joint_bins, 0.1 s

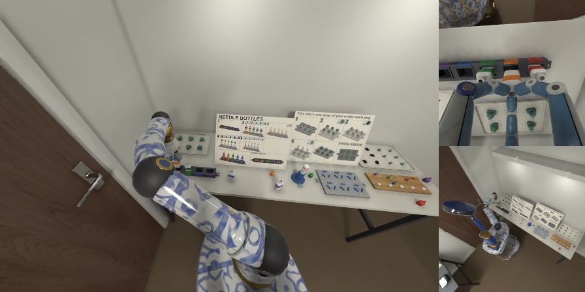R joints -62 58 -61 76 51 75 -40, 542 270 891, -2 0 -100, 77 63 -1, 9, tips 0 -12 132, 11 6 132, -11 6 131. Torso joints 484. Base. Camera 18 135 1509, 67 -14 -73, -20 -98 0

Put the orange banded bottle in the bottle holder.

128 129 129 129 129 126 128 0 128 128 128 128 128 128 128 128 128 128 128 128 128
